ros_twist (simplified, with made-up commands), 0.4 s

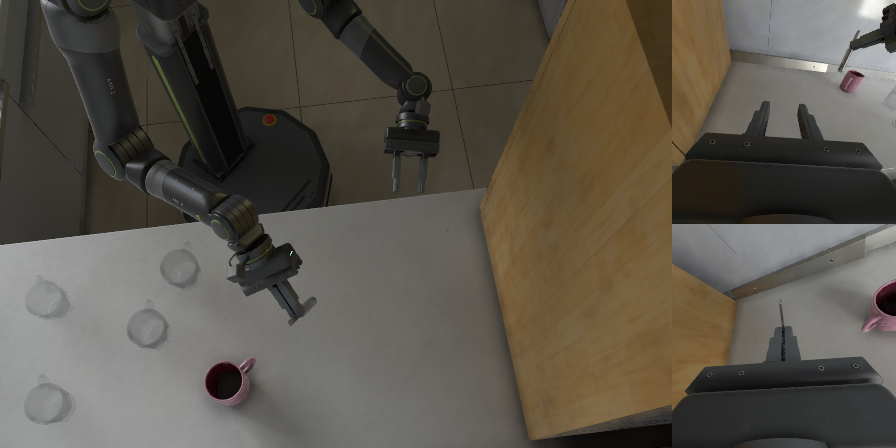R 593 -369 210, 77 -21 -60, -53 -72 -44, 2. L 597 -16 154, 54 -81 -23, -81 -57 9, 40. Camera 868 -528 1359, -26 27 -93, 78 62 -4

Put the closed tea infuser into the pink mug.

right_twist: {linear: {x: -0.072, y: -0.271, z: -0.012}, angular: {x: -0.42, y: 0.52, z: -1.21}}
right_gripper: {position: 0.000}
left_twist: {linear: {x: -0.013, y: 0.024, z: 0.013}, angular: {x: 0.00, y: 0.00, z: 0.00}}
left_gripper: {position: 0.040}
